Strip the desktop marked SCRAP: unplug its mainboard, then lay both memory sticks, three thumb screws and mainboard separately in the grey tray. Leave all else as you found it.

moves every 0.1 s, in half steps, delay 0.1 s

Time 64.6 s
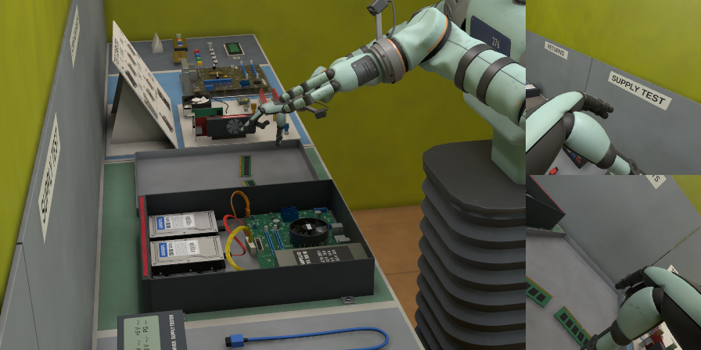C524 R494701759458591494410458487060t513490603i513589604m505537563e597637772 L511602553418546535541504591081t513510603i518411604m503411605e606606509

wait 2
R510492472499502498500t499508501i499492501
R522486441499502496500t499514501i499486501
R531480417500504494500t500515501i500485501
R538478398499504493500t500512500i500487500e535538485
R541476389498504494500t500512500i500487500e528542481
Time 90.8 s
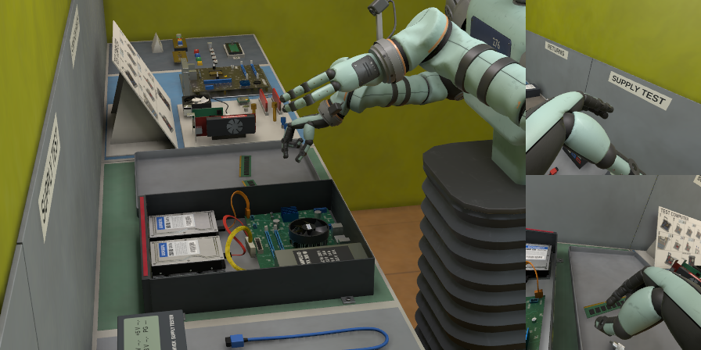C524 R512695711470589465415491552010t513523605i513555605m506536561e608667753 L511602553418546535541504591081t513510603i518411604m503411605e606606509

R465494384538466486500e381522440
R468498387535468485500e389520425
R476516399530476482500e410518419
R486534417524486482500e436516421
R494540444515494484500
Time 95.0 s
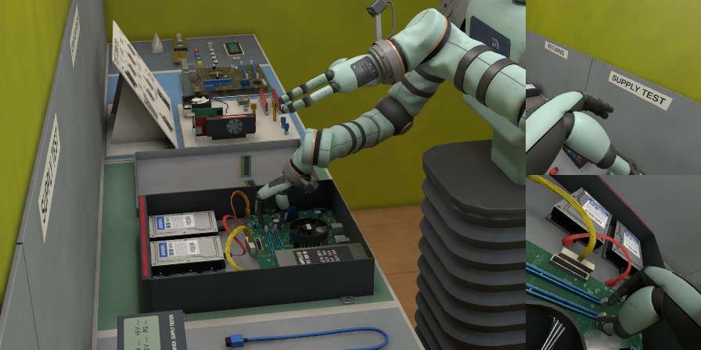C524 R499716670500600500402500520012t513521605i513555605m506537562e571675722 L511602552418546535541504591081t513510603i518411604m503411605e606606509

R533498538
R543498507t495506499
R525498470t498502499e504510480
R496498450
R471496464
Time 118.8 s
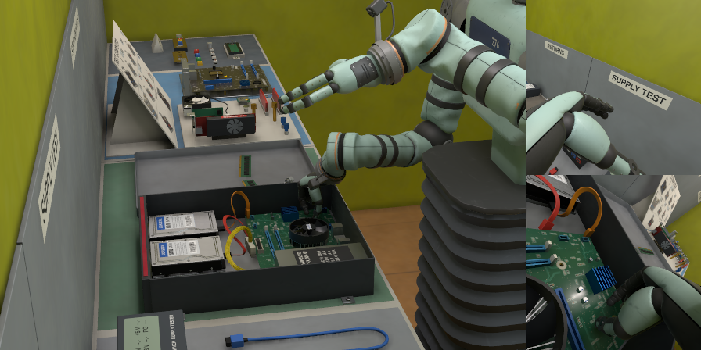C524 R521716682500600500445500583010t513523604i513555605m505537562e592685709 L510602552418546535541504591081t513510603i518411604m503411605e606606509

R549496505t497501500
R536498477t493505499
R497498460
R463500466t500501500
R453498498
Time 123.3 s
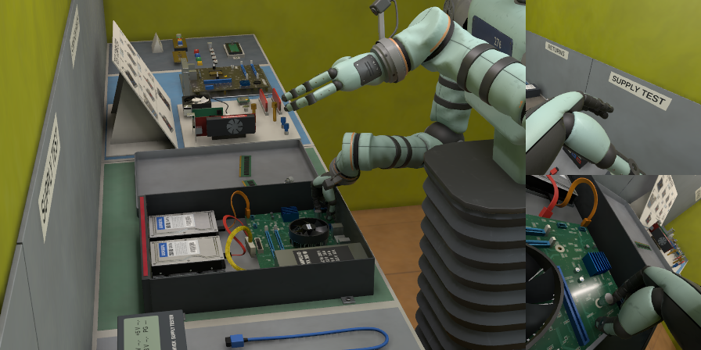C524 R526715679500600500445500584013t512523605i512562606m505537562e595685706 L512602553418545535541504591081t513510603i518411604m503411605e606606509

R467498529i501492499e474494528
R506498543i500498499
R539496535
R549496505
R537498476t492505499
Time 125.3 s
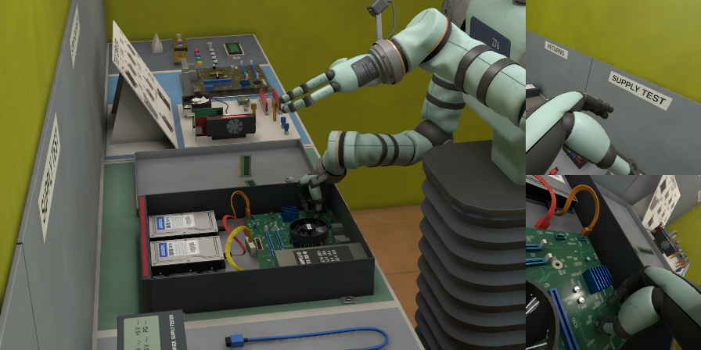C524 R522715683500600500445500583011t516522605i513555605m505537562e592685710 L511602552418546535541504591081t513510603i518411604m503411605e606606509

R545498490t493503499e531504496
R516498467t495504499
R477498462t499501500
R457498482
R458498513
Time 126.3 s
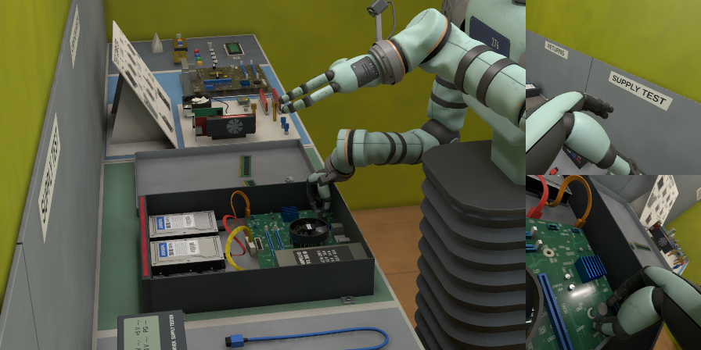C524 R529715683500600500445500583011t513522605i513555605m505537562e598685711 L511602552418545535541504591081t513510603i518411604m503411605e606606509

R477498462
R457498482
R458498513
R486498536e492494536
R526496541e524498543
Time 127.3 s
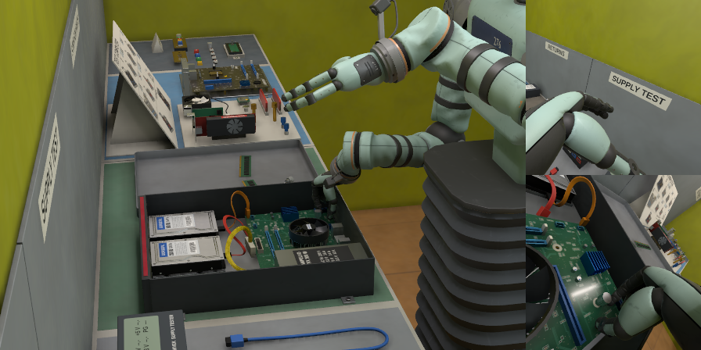C524 R528715680500600500445500583012t512523604i512558606m505537562e598686709 L512602553418545535541504591081t513510603i518411604m503411605e606606509

R458498513e462494514
R485498537
R526496541t501500500
R547496520
R545498490t497504500
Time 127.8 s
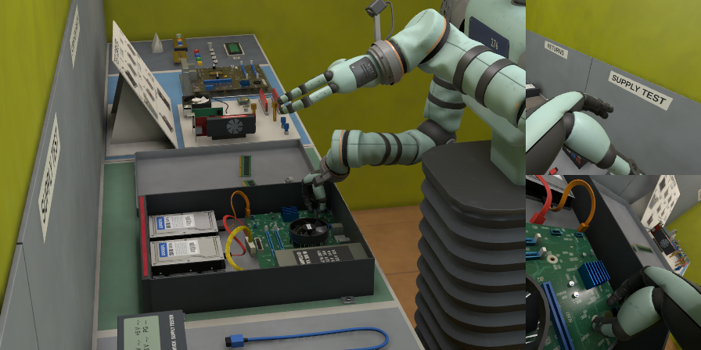C524 R525715684500600500445500583014t515519605i513555605m505537562e594685712 L511602552418546535541504591081t513510603i518411604m503411605e606606509

R515498466
R476498460t499501500
R456498483e457494487
R458498516e462492517
R486498539
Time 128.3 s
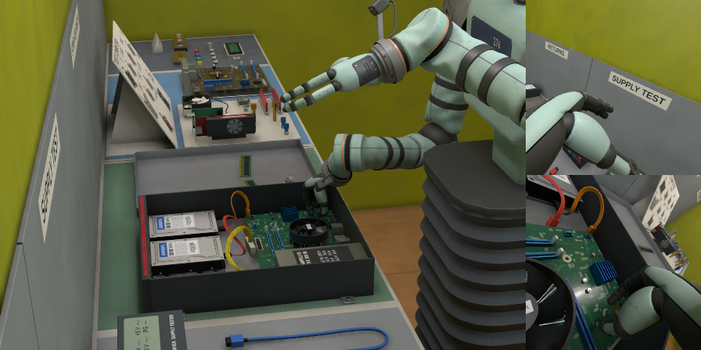C524 R522716680500600500445500583011t513523605i513556606m505537562e592685708 L511602552418546535541504591081t513510603i518411604m503411605e606606509

R527496540
R547496520
R545498490t496504499
R515498466
R476500460t500501500e468500470
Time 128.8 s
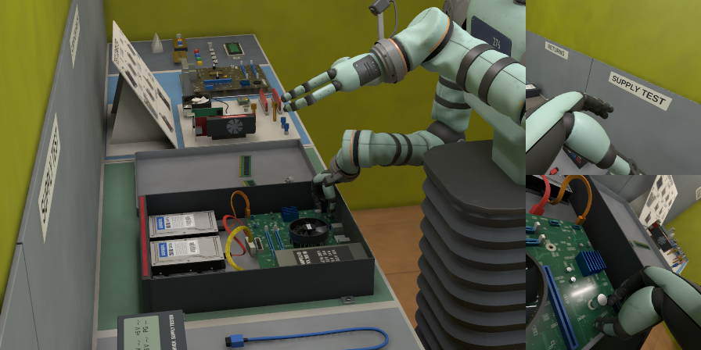C524 R529715681500600500445500583011t512523604i513555605m505537562e598686709 L512602553418545535541504591081t513510603i518411604m503411605e606606509

R456498483
R459498514
R488498537
R526496541
R547496523
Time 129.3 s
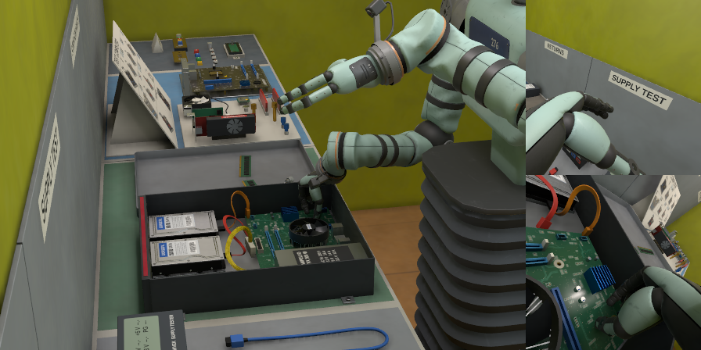C524 R524715684500600500445500583014t517520605i513555605m505537562e595685711 L511602552418546535541504591081t513510603i518411604m503411605e606606509

R545498490e530504498
R515498466t498503499
R476500460
R459498477
R469498498
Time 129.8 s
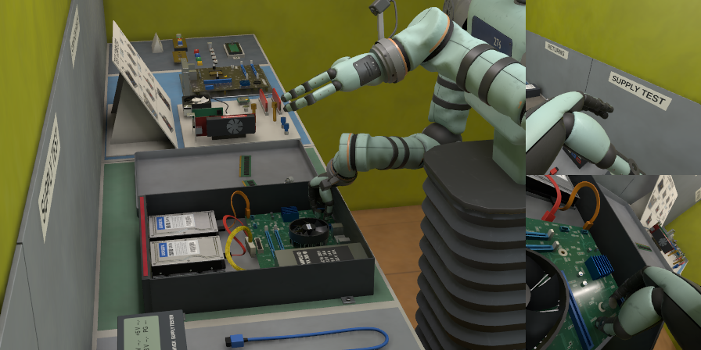C524 R524716678500600500445500583012t512523604i513558606m505537562e594685706 L511602553418545535541504591081t513510603i518411604m503411605e606606509

R493498517
R514496522
R521496518
hold
hold
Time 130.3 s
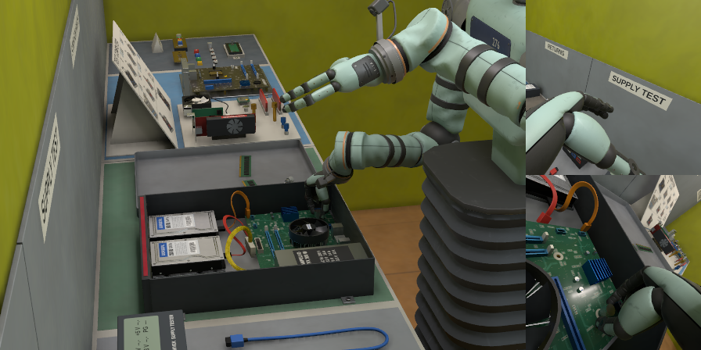C524 R525715682500600500445500583010t512523604i513555605m505537562e595685709 L511602552418545535541504591081t513510603i518411604m503411605e606606509

hold
hold
hold
hold
R504498505
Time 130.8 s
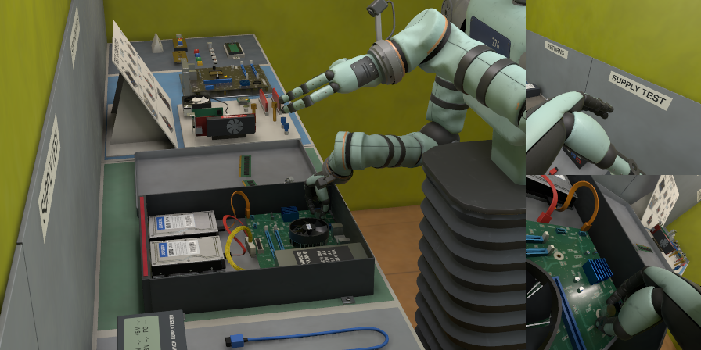C524 R525715681500600500445500583010t512523604i513555605m505537562e595685709 L511602552418546535541504591081t513510603i518411604m503411605e606606509

R504498505
hold
hold
Rt500502500i500497500
Rt500504500i500495500
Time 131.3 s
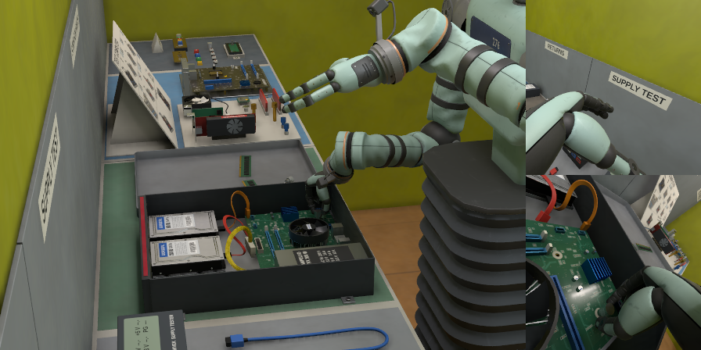C524 R525716682500600500445500583010t512524604i513555605m505537562e596685709 L511602552418546535541504591081t513510603i518411604m503411605e606606509

Ri500495500
Rt500504500i500495500
Rt500502500i500499500
Rt501504499i501494498
Rt501509497i502489496m500500498
Rt501513496i502486495m500500497
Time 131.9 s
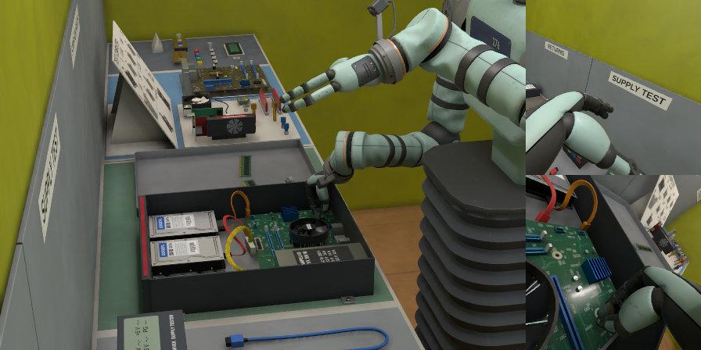C524 R525715682500600500445500583005t513527605i513551606m505537562e596685709 L511602552418546535541504591081t513510603i518411604m503411605e606606509

hold
Rt501513496i502486495m500500497
hold
Rm500500497
hold
R501498502498498501500
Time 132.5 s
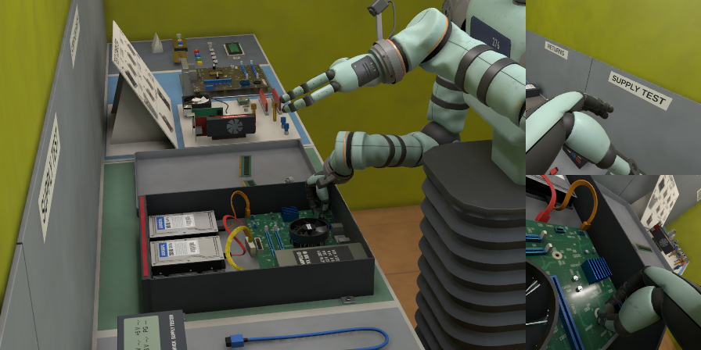C524 R525716682500600500445500583003t513528604i513550605m505537558e596685709 L511602552418546535541504591081t513510603i518411604m503411605e606606509

R501496502498484501500m500500498e489494533
R501494502500470500500
R501492502500464500500
R501488502500466500500m500500498
R501484502500480500500
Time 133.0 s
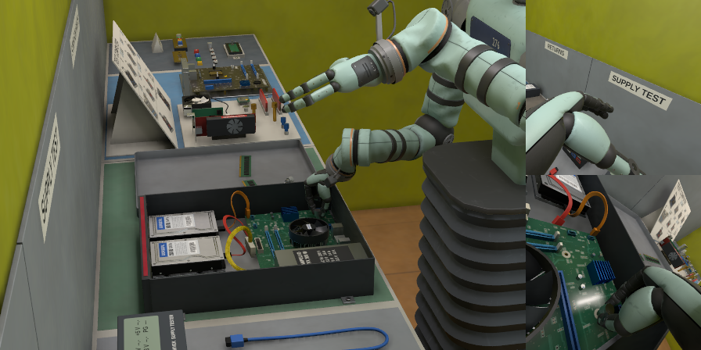C524 R525715682500600500430500571003t512528604i513550605m506537555e593683719 L511602552418546535541504591081t513510603i518411604m503411605e606606509

R501482502
R501486502e497498503
hold
hold
hold
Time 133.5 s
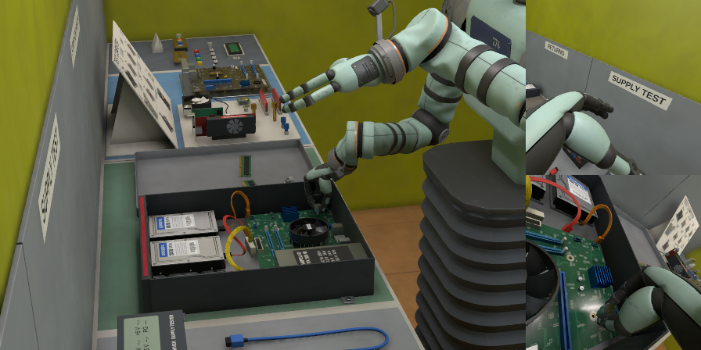C524 R525712682500600500424500565003t512528604i513550605m506537553e592682722 L511602552418546535541504591081t513510603i518411604m503411605e606606509

R503470503496504501500
R502442506491510505500
R500422516486514512500
R494418532480514517500e513502502
R483446568473510524500e514478583
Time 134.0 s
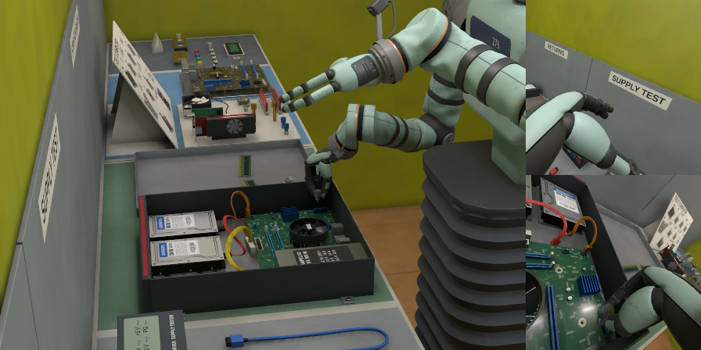C524 R525701683495600493428501570003t512528604i513550605m506537553e595684718 L511602552418546535541504591081t513510603i518411604m503411605e606606509

R475480602467504529500e530444652
R472498617467502532500e550418666
R475506617468500530500
R481512615474496528500
R484516612480496526500
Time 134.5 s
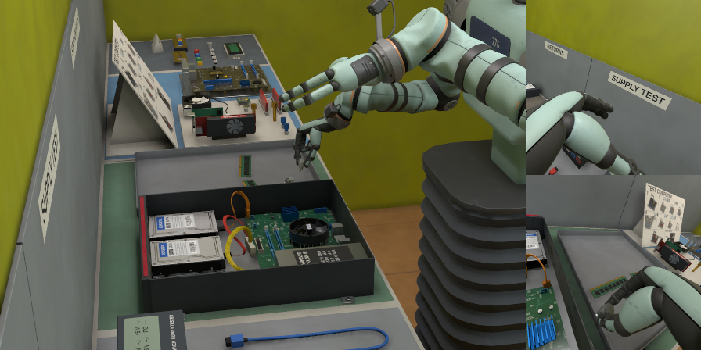C524 R517695711468587463430505571003t512528604i513550605m506537553e609663756 L511602553418546535541504591081t513510603i518411604m503411605e606606509

R487520613483496523500
R488524614483496523500e540440540
R487526615483496523500
R487530613483496520500
R491544593483496520500
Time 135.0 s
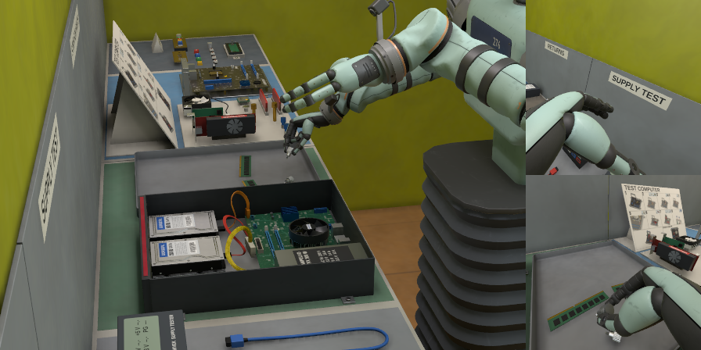C524 R512701738455573448426502568003t512528604i513550605m506537553e617649766 L511602552418545535541504591081t513510603i518411604m503411605e606606509

R496558565485498519500
R498566531488500516500
R501564507491502511500
R502548499
R500530497498500501500
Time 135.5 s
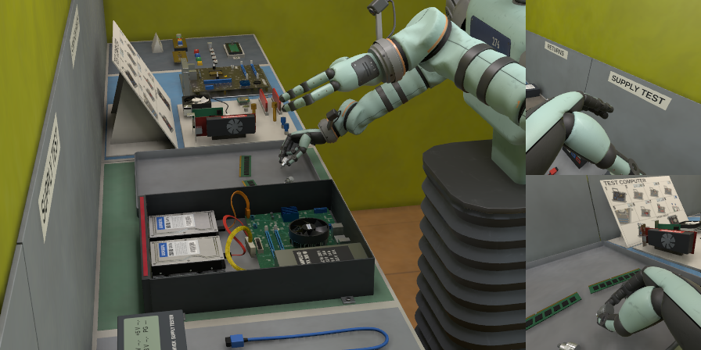C524 R510717753446558439425500566003t512528604i513550605m506537553e613654764 L511602553418546535541504591081t513510603i518411604m503411605e606606509

R502514499
hold
hold
hold
hold
hold
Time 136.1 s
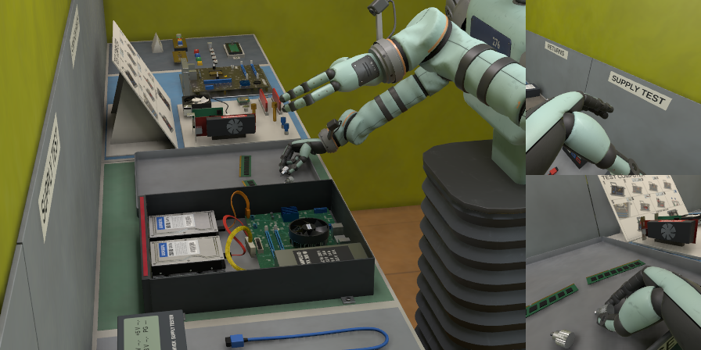C524 R510721753446557438425500566003t513528604i513550605m506537553e611657762 L511602553418546535541504591081t513510603i518411604m503411605e606606509

R500496497
hold
hold
hold
Rt501507498i501493498
R502496499t500499500i500499500
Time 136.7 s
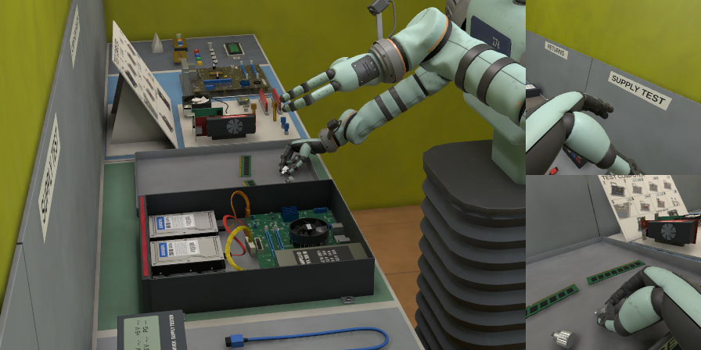C524 R510721753446557438425500566003t512528604i513550605m506537553e611657762 L511602553418546535541504591081t513510603i518411604m503411605e606606509

Ri500501500
Rt500498500i500501500
Rt500498500i500502500
Rt500498500i500503500
Rt500498500
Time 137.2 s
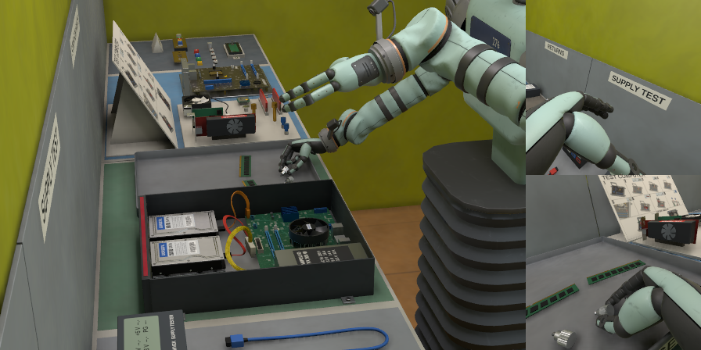C524 R510721753446557438425500566007t512525604i513552606m506537553e612657762 L511602553418546535541504591081t513510603i518411604m503411605e606606509

Ri499503500m500499504
R503494503i500502500
R509476511m500498504
R516456515503500497500m500500505
R513438512511502491500
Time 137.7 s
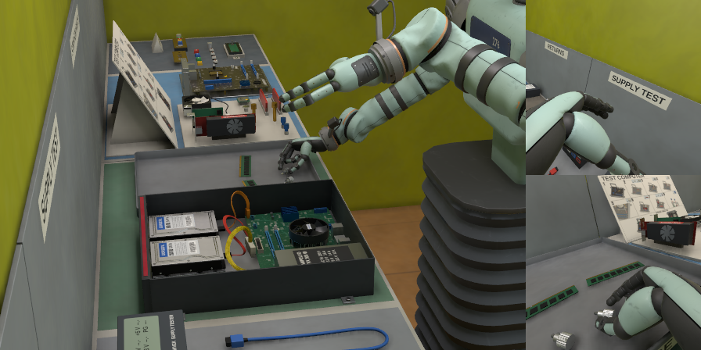C524 R510719754446557438425500566010t512523604i513555606m506536557e613655763 L511602553418546535541504591081t513510603i518411604m503411605e606606509

R508424506518502487500
R503420500522500483500
R500426497524500482500m500501502
R499442496518500484500e488442526
R499458496512500489500e486452520
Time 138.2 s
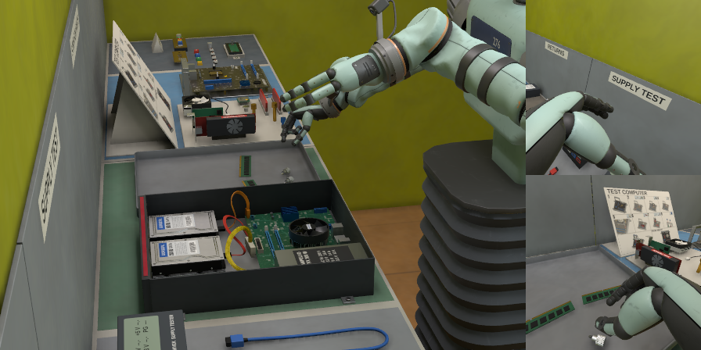C524 R512701756454573450426498567010t512523604i513556606m506536561e617640771 L511602553418545535541504591081t513510603i518411604m503411605e606606509

R499476498506500495500
hold
hold
R503498500
hold
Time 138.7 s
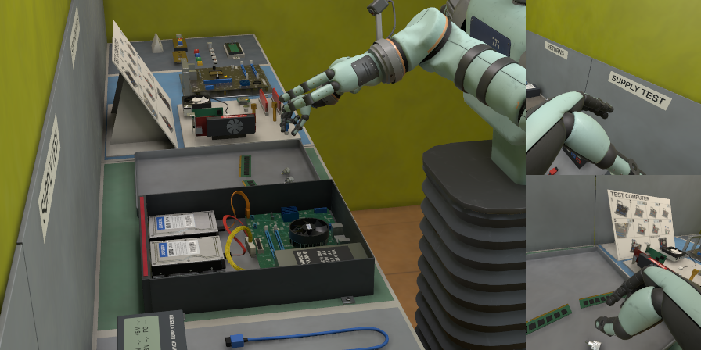C524 R512695756458579455426498567010t512523604i513556606m506537562e615633774 L511602553418546535541504591081t513510603i518411604m503411605e606606509

Rt500494501i499509500m499501504
Rt500476501i500527498m498508518
Rt499459494i501543490m497537533
Rt499455486i504543485m498566525
Rt501466483i505530485m497563510
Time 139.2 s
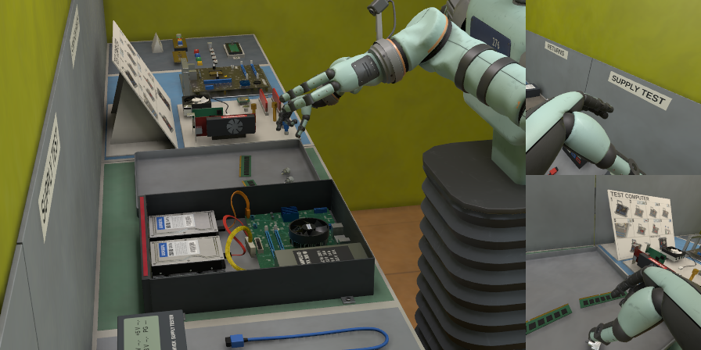C524 R512696756458578455425498567064t512495604i513588602m502555590e615633774 L511602553418546535541504591081t513510603i518411604m503411605e606606509

Rt501482487i504515491m502536497
Rt501493493m502517493
hold
R500496494502500499500t500502502i500497502m501500502
R502494472503502497500t500509508i500492507m500492508
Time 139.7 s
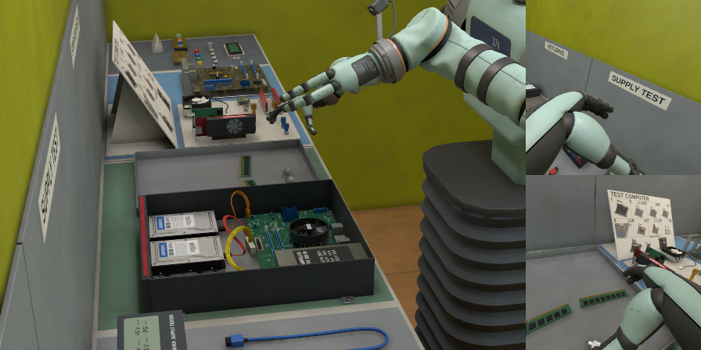C524 R512696756458579455426498567081t513469589i518610590m504609591e615633774 L511602553418546535541504591081t513510603i518411604m503411605e606606509

R505490442506504495500t500511509i500488509m500489509
R506488413508506491500t500510507i500488508m500488508
R506486391509508489500i500492505m500494504e477558477
R505486381509510489500t500504502i500495503m500495503e462568469
R505486381508510488500t500504502i500496502m500496502
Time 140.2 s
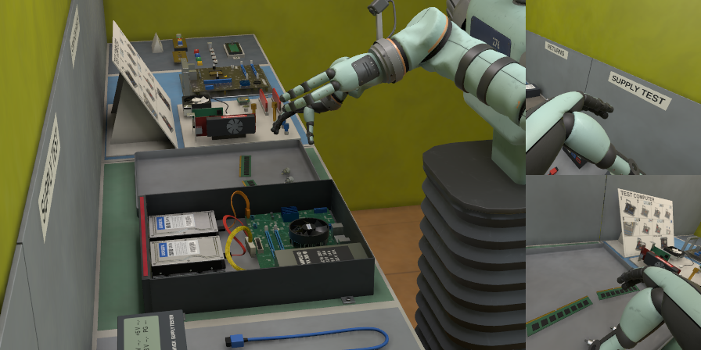C524 R514694734461584463430499571081t513481599i517596600m504596602e611648768 L511602553418546535541504591081t513510603i518411604m503411605e606606509

R505486381509508486500t500504502i500498501m500499500
R508488381509508486500t500499499i500497501m500497501
R508488384509508486500t500495498i500500501m500499501e434594401
R508490384511508488500t500502501i500499501e440586383
R512500389508506491500e456572377
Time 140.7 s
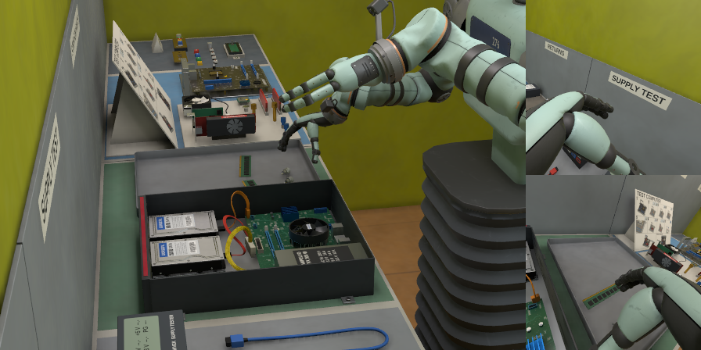C524 R515691705468590472436501577081t513483600i517593602m504593603e597669749 L511602553418546535541504591081t513510603i518411604m503411605e606606509

R514508395506504492500t500503501e472554383
R517514400505502493500t500502501e484538394
R518518405503502495500
R518520408503502497500e505522400
R516520412503502497500e506516407
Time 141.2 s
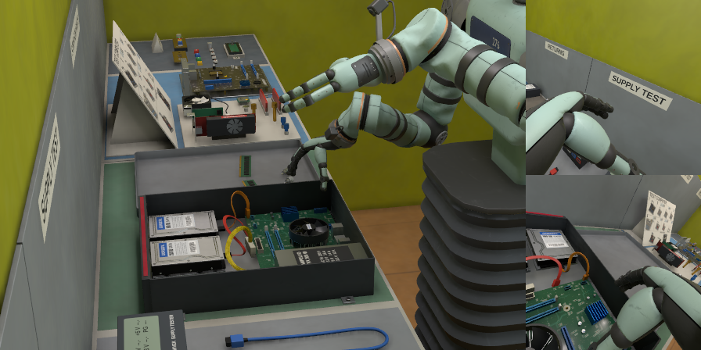C524 R520695672473594480439500579081t512486602i517592602m504593604e591684712 L511602552418546535541504591081t513510603i518411604m503411605e606606509

R515516429502502496500e500506431
R510510451
R506504476
hold
hold
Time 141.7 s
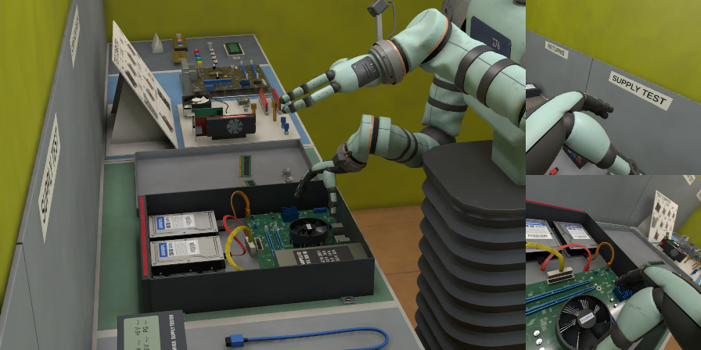C524 R523699657475595481440500580081t512487602i517592602m504593604e592685701 L511602552418546535541504591081t513510603i518411604m503411605e606606509

R501498504500500500500
R500500500
R493520495
R486542493
R485550495500502500500
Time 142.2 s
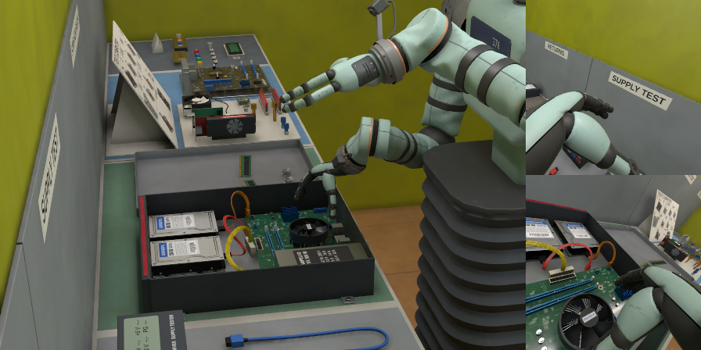C524 R521702657475595482440500580081t512487602i517592602m504593604e590685702 L511602552418545535541504591081t513510603i518411604m503411605e606606509

R488548495e479494513
R495540497
R500530500
R503516503
hold
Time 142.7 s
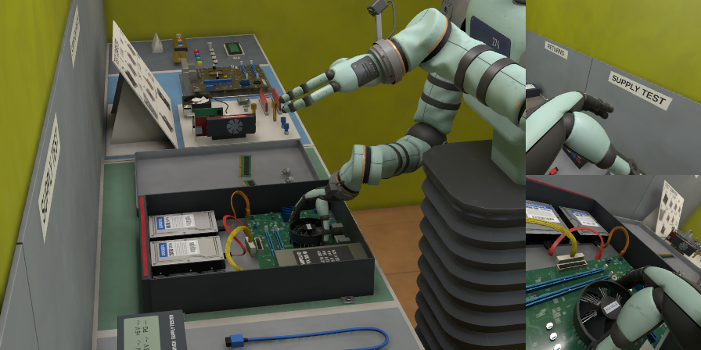C524 R519713655475595482441500581081t512487602i517592602m504593604e587684704 L511602552418546535541504591081t513510603i518411604m503411605e606606509

hold
hold
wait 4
Rt500505502i500495502m500495501
hold
Rm500495501
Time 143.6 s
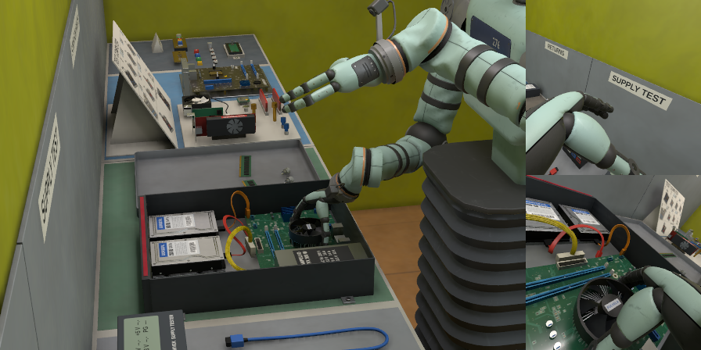C524 R519714655475595482441500581081t512489603i517590603m504589605e587684705 L511602552418545535541504591081t513510603i518411604m503411605e606606509

Rt500499499i500502499m500495500
R501498504m500494500
Rm500494500
R501498502t500498500m500494501
Rt500517503i500489503m500493500
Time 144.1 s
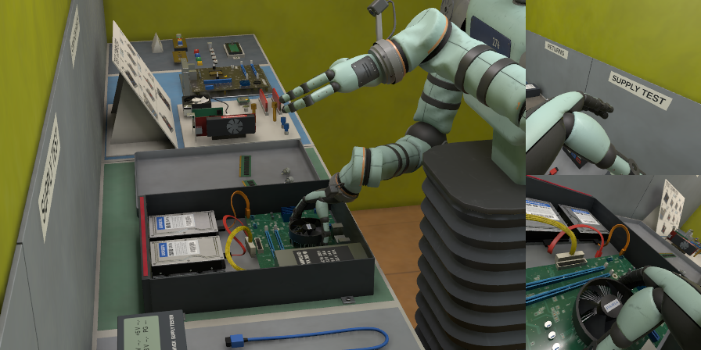C524 R519714656475595482441500581081t512487602i517592603m504583605e587684705 L511602552418546535541504591081t513510603i518411604m503411605e606606509

Rt501539502i500475504m500486500
Rt503556495i499464502m500479499
Rm500477498
Rt504558491i499460499m501468495
Rt504557491
R500500503499500498500
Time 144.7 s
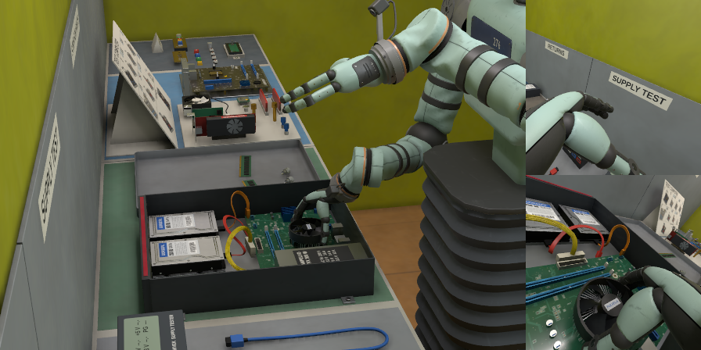C524 R519714655475595482441499581077t513494604i518584604m503583605e587684705 L511602552418545535541504591081t513510603i518411604m503411605e606606509

R500500503
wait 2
R500488503
R500474503
R500454503
R503434503e501500480
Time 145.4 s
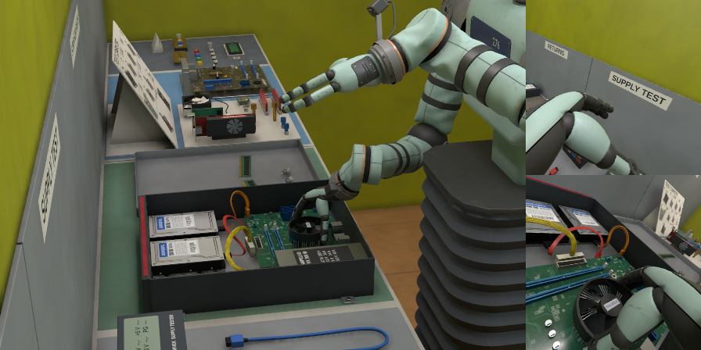C524 R519711656476595482441500581077t513494604i519584605m503583605e588684703 L511602552418546535541504591081t513510603i518411604m503411605e606606509

R504416502e501500470
R507412502e504500459
R527424503
R546440507
R550456509e535506485
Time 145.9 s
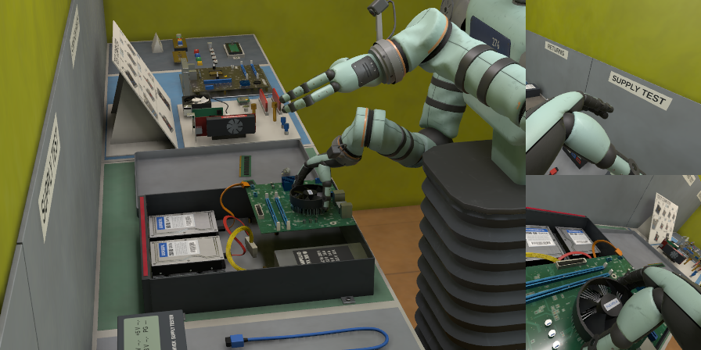C524 R521693656476595481441501581077t513494604i519584605m503583605e591685695 L511602552418546535541504591081t513510603i518411604m503411605e606606509

R546472507
R527486506
R510494502
hold
hold
